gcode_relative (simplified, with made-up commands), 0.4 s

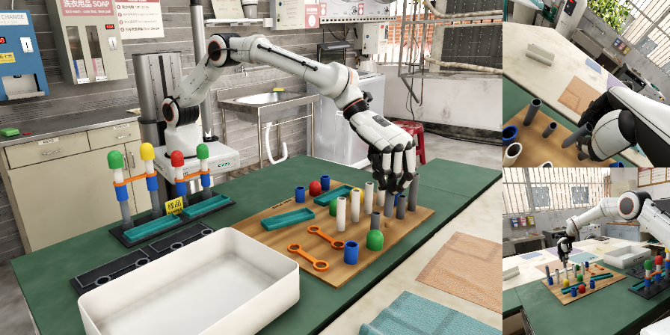R 860 253 948, 6 2 -100, 98 19 6, 15, tips 21 47 177, 34 86 179, 9 81 178, -14 57 94, -30 55 85. Base. Camera 1417 -451 1317, -82 46 -34, 50 86 -6

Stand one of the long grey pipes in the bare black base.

G91 G1 X-25.5 Y-50.2 Z60.8 A-0.1 B0.0 C-0.5 S0.0
M100 (thumb) 0.9 7.4 -2.1
M100 (index) -0.9 -5.9 -2.2
M100 (middle) 0.0 -3.9 -1.3
M100 (ring) 0.1 -0.2 -6.2
M100 (little) 0.0 1.2 -5.6
